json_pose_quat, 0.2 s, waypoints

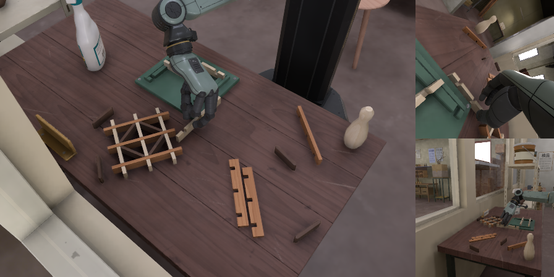R 656 -71 40, 44 0 -90, 13 99 6, 22, tips 19 36 149, 31 76 150, 8 76 149, -13 48 80. Base. Camera 1151 296 777, -50 -33 -80, -52 85 -2
{"arm": {"position": [0.656, -0.071, 0.040], "rotation": [0.227, 0.073, 0.971, 0.016], "gripper": 0.022, "thumb": [0.019, 0.036, 0.149], "index": [0.031, 0.076, 0.150], "middle": [0.008, 0.076, 0.149], "ring": [-0.013, 0.048, 0.080]}, "base": [0.000, 0.000, 0.000]}

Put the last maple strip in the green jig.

{"arm": {"position": [0.656, -0.071, 0.028], "rotation": [0.228, 0.073, 0.971, 0.016], "gripper": 0.021, "thumb": [0.019, 0.035, 0.149], "middle": [0.008, 0.076, 0.150], "ring": [-0.014, 0.048, 0.080]}}
